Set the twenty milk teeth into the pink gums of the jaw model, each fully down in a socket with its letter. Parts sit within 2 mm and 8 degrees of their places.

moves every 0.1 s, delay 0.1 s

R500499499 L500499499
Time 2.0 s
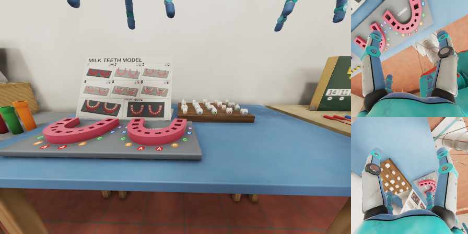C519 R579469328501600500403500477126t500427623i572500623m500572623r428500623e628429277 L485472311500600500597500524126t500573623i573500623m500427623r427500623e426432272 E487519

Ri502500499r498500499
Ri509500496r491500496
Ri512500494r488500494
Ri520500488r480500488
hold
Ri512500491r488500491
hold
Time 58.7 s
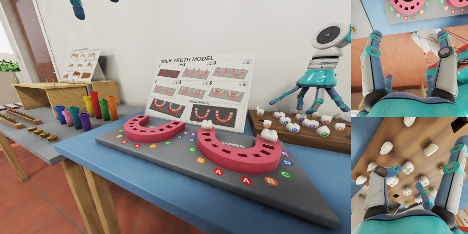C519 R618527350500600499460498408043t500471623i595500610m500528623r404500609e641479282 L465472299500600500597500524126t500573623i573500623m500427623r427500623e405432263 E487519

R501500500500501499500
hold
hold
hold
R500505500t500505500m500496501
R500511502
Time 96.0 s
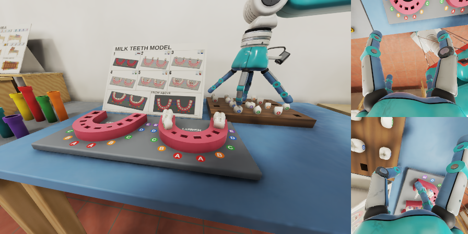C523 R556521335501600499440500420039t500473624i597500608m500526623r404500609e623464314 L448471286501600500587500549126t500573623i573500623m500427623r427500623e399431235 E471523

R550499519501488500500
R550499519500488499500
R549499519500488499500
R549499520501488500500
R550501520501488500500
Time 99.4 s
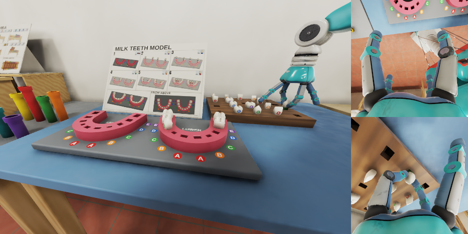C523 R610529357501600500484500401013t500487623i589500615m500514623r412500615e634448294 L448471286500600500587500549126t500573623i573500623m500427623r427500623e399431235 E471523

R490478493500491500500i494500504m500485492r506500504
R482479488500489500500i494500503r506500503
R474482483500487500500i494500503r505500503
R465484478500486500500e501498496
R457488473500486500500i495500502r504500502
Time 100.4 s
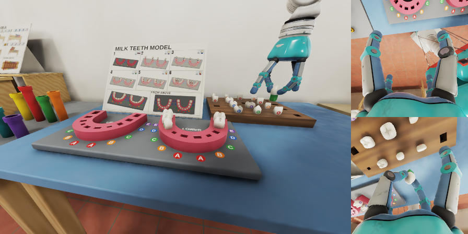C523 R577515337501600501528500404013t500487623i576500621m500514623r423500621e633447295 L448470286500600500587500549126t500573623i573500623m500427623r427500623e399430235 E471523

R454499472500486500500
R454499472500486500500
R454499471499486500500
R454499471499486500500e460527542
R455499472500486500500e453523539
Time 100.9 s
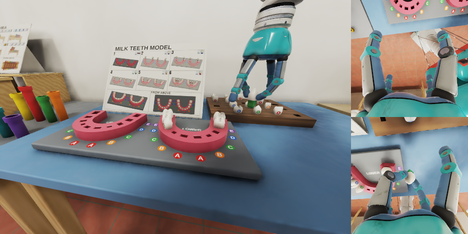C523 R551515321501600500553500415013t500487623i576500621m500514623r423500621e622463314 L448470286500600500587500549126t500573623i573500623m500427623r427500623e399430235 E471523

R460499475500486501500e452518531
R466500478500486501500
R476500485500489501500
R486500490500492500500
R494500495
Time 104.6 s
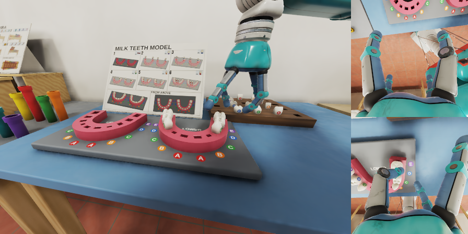C523 R547521323499600500548500412033t500476624i596500609m500523623r404500608e622466315 L448470286500600500587500549126t500573623i573500623m500427623r427500623e399430235 E471523

R543499533500515499500
R544499533500516499500
R544499533500516500500
R543499533500516500500
R543502533500516500500
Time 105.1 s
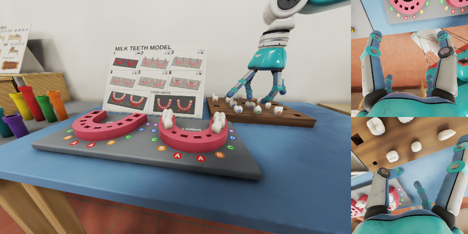C523 R569521340500600500523500403033t500476624i596500608m500523623r404500609e631456303 L448470286500600500587500549126t500573623i573500623m500427623r427500623e399430235 E471523

R543505533500515499500
R539507529501515499500
R532508524501515500500
R522507517500513500500
R513505510500509499500
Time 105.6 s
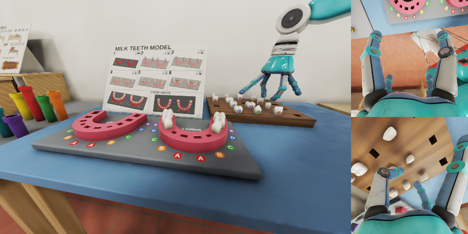C523 R591524357500600500493500400033t500476624i596500608m500523623r404500609e633454300 L448470286500600500587500549126t500573623i573500623m500427623r427500623e399430235 E471523

R507502504
R502500500500501500500
hold
hold
hold
R500506500500501500500t500506499m500496500
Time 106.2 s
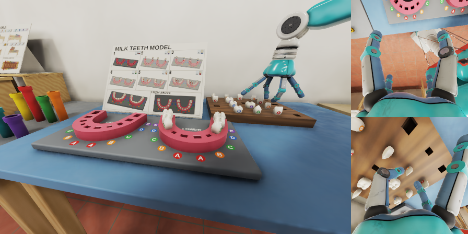C523 R594526359500600499485499401033t500476624i596500608m500523623r404500609e632455301 L448470286500600500587500549126t500573623i573500623m500427623r427500623e399430235 E471523

R500513500
R500514499m500496500
R500510499t500504500m500496500
R500506499t500504500m500496500
R500503500m500496500
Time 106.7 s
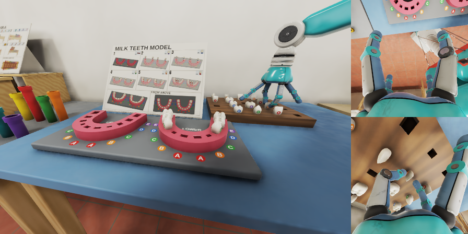C523 R594532359501600499484499401023t500483623i596500608m500519623r404500609e632458302 L448470286500600500587500549126t500573623i573500623m500427623r427500623e399430235 E471523

Rt500504500m500495500
Rt500504500m500495500
Rt500504500m500495500
Rt500504500m500495500
Rt500499500m500498500
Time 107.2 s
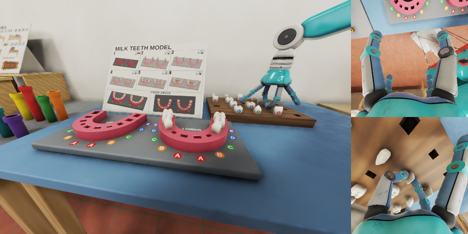C523 R594533359501600499484499401011t500488623i596500608m500513623r404500609e632458302 L448470286500600500587500549126t500573623i573500623m500427623r427500623e399430235 E471523

Rt500504498i499500501m500494497
R500495499t500508495i495500504m500489493r503500503
R501491499t500511494m500486491r505500505
R501486499i495500504m500487492r506500505
R499482499i495500504m500487493r507500505
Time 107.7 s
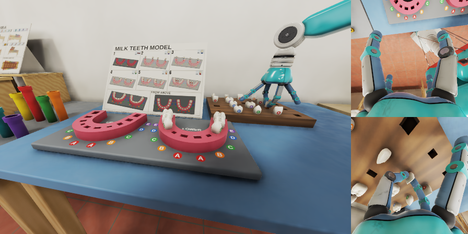C523 R594531359501600499484499401008t500489623i592500612m500511622r407500611e632457301 L448470286500600500587500549126t500573623i573500623m500427623r427500623e399430235 E471523

R495479496500502500500i495500504r506500504
R491478493500505500500i494500504r504500503
R483479489500507500500i494500504
R474482485500507500500i494500504
R465485480500507500500i494500503
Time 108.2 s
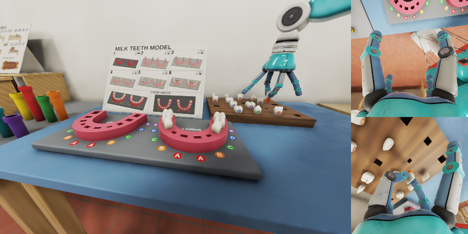C523 R590521357501600499478500403008t500489623i586500616m500511622r416500618e632454300 L448470286500600500587500549126t500573623i573500623m500427623r427500623e399430235 E471523

R458488475500508500500i494500503
R455490473500508500500e492508514
R455493473499508500500i495500502e488510519
R455496473499508500500e485515523
R455498473500508500500
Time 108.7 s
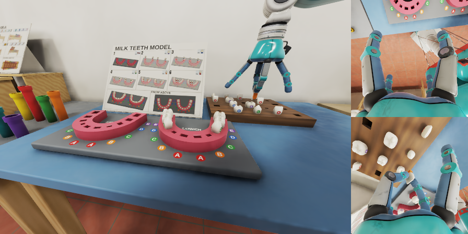C523 R567515344501600500464500407008t500489623i578500620m500511622r415500618e628457307 L448470286500600500587500549126t500573623i573500623m500427623r427500623e399430235 E471523

R455499473500508501500
R455499474500508501500
R455499474499508500500
R455498473499508500500
R455498473500508501500
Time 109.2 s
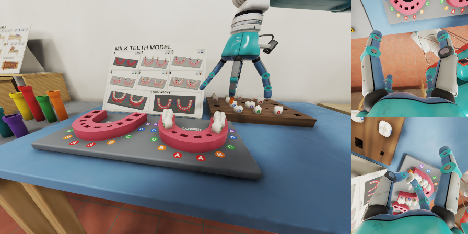C523 R542515329501600500450500413008t500489623i576500621m500511622r415500618e613468322 L448470286500600500587500549126t500573623i573500623m500427623r427500623e399430235 E471523

R455499473500508501500
R455499473500508500500
R456499474500508500500
R461499477500508500500
R468500480500507500500
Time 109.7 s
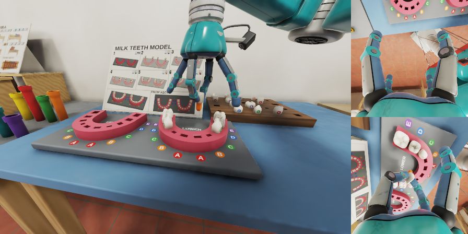C523 R517515314500600501438501422008t500489623i576500621m500511622r415500618e585474334 L448470286500600500587500549126t500573623i573500623m500427623r427500623e399430235 E471523

R477500485500506501500
R486500491500504501500
R494499496
R499499498500501500500
hold
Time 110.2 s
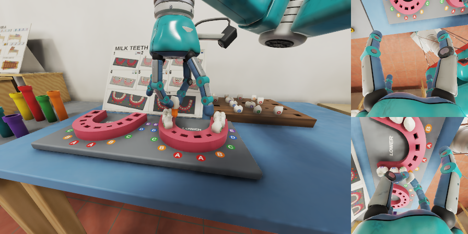C523 R505515308500600501431501428008t500489623i576500621m500511622r415500618e570475335 L448470286500600500587500549126t500573623i573500623m500427623r427500623e399430235 E471523

hold
hold
R500507500499500501500
R500516500499501502500
R501518500
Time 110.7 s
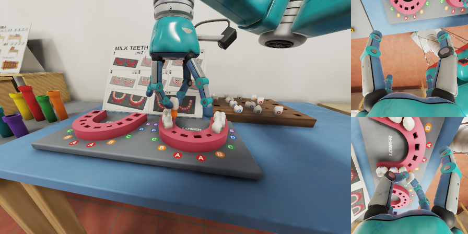C523 R505517308500600500430500428008t500489623i576500621m500511622r415500618e571476335 L448470286500600500587500549126t500573623i573500623m500427623r427500623e399430235 E471523

R501515500
R500512499
R500510499
R500509499
R500509499
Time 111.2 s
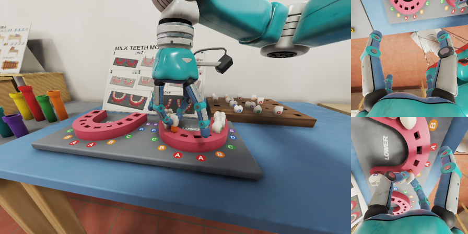C523 R505526308499600500430499429008t500489623i576500621m500511622r415500618e572482335 L448470286500600500587500549126t500573623i573500623m500427623r427500623e399430235 E471523

R501507500
R501505500
hold
hold
Rt500508496m500491495
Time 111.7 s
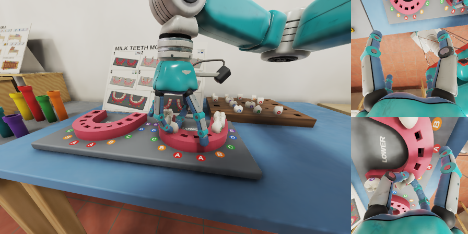C523 R505529308499600500430499429007t500490622i576500621m500511622r415500618e573483335 L448470286500600500587500549126t500573623i573500623m500427623r427500623e399430235 E471523

R500499499t500503499m500497499
R500498499t500499500m500501500
Rt500498500m500502500
R501497500t500497500m500503500
R501493500t500496500m500504500
R500486499t500489500i509500495m500511500r495500496
R501482499i514500492r492500494
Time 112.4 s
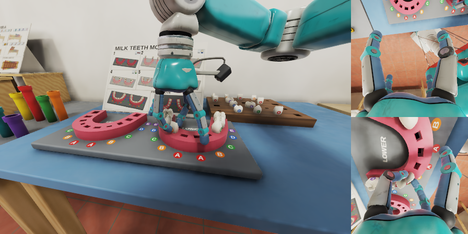C523 R505527308498600500430499429016t500485623i576500621m500515623r415500618e572482335 L448470286500600500587500549126t500573623i573500623m500427623r427500623e399430235 E471523

R505482502500498500500r494500495
R510485506500496500500i513500492r495500496
R517491512500494499500i509500494r496500496
R525496517500493499500r494500495
R534498522500493500500i503500498
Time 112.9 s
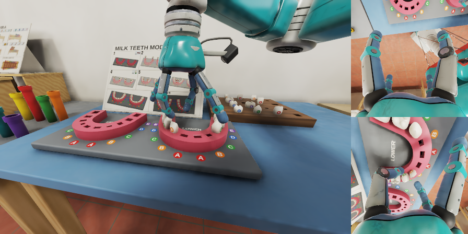C523 R510521311499600500434499425034t500476623i593500611m500524623r409500613e577478335 L448470286500600500587500549126t500573623i573500623m500427623r427500623e399430235 E471523

R540499526500493500500
R542499528501493500500
R543499529501493500500e548486481
R543499529500493500500i502500498
R543498528500493500500
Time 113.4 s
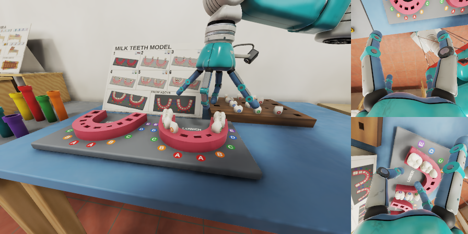C523 R531521326499600500444499417034t500476623i595500610m500524623r404500609e603473328 L448470286501600500587500549126t500573623i573500623m500427623r427500623e399430235 E471523

R543499528501492500500
R543499529501492500500
R543499529500493499500
R543498529500493499500
R542499529501493500500
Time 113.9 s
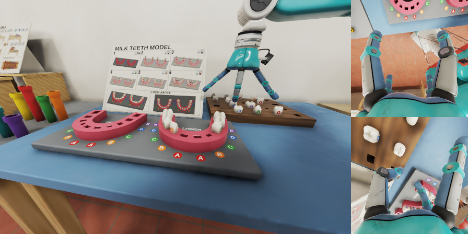C523 R557521344500600499458499409034t500476623i595500610m500524623r404500609e624464313 L448470286500600500587500549126t500573623i573500623m500427623r427500623e399430235 E471523

R542499529501493500500
R542499529500492499500
R541499530500492499500
R541502531501493500500
R540505531501493500500
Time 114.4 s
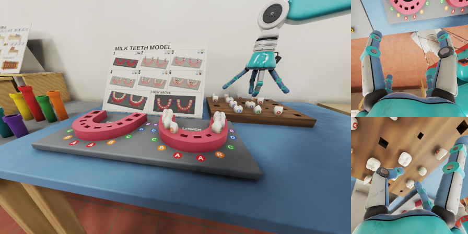C523 R578521359500600499470499405034t500476623i595500610m500524623r404500609e628461308 L448470286500600500587500549126t500573623i573500623m500427623r427500623e399430235 E471523

R536507528501493499500
R529508524501493499500e496505506
R520507517500494500500
R512504510500496500500
R506502504501498499500
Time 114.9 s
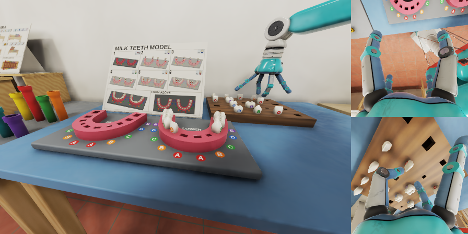C523 R595525374500600499482499402034t500476623i595500610m500524623r404500609e627463310 L448470286500600500587500549126t500573623i573500623m500427623r427500623e399430235 E471523

hold
hold
hold
hold
R501506499t500504500m500496500
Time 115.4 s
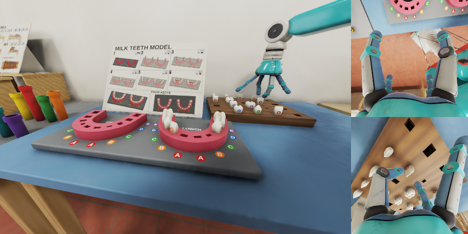C523 R597526375501600500484500401034t500476623i595500610m500524623r404500609e627464310 L448470286500600500587500549126t500573623i573500623m500427623r427500623e399430235 E471523

R501513499500499500500
R501514499t500504500m500496500
R501511500t500504500m500496500
R500506500t500504500m500496500
R500503499t500504500m500496500
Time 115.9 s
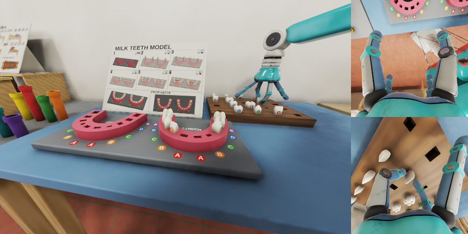C523 R597532375501600499485500401024t500482623i595500610m500519623r404500609e627466311 L448470286500600500587500549126t500573623i573500623m500427623r427500623e399430235 E471523

Rt500504500m500496500
Rt500504500m500496500
Rt500504500m500495500
Rt500504500m500495500
Rt500501500m500495500
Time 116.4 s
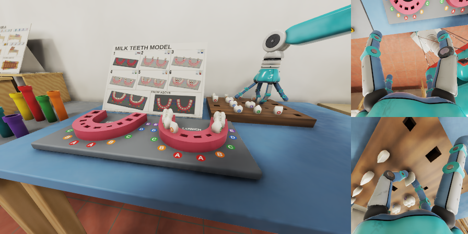C523 R597533375501600500485500401012t500487623i595500610m500513623r404500609e627466311 L448470286500600500587500549126t500573623i573500623m500427623r427500623e399430235 E471523

Rm500499500
R500495500t500505497i501500499m500494496r501500501
R501491500t500509495i498500502m500489493r504500504
R501486499t500511494i495500504m500486491r505500504
R500482498i494500505m500487493r505500504
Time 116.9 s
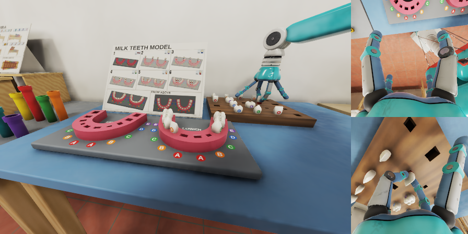C523 R597530375501600500485500401010t500488623i593500611m500512622r406500610e627466310 L448470286500600500587500549126t500573623i573500623m500427623r427500623e399430235 E471523

R496479495i494500505r505500504
R491478491500498500500i495500504r505500504
R484479485500497500500r505500504
R477481478500497500500i497500502r506500504
R469484471500498500500
